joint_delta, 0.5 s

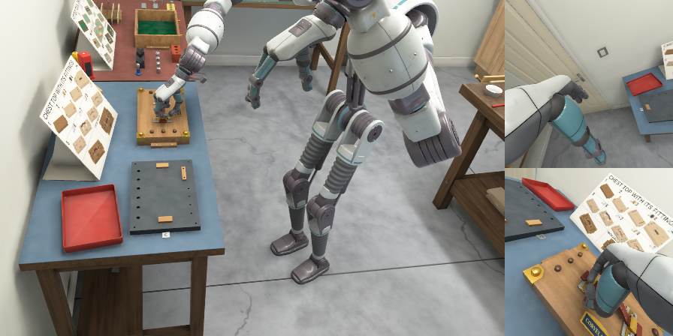R joints 57 69 -77 113 29 -49 65, 601 -339 860, 2 2 -100, 100 1 2, 0, tips 24 45 133, 28 69 136, 9 55 79. L joints 79 55 -22 103 64 -109 25, 646 427 1414, 0 0 -100, -100 0 0, 119, tips 21 14 152, 30 -130 154, 6 -130 154. Torso joints 554. Base. Camera 1180 1110 1906, -45 -63 -64, -86 51 10

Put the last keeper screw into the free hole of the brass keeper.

R500500500500500500500504t500496500i499507499m500499513 B500500500
